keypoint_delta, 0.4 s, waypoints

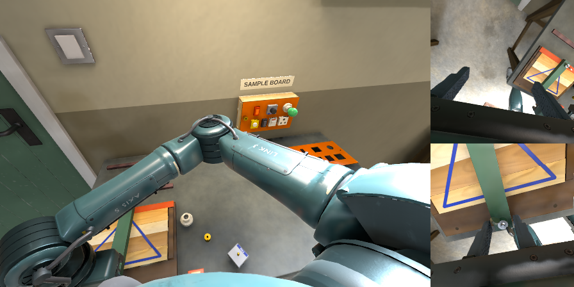R -227 448 81, 0 100 0, 98 0 18, 38. L -511 218 125, 0 100 0, 88 0 48, 110. Base. Head -28 39. Camera 506, 0 63 78, 100 0 0

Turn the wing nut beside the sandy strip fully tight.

R518438511471500485529500514 L500500500
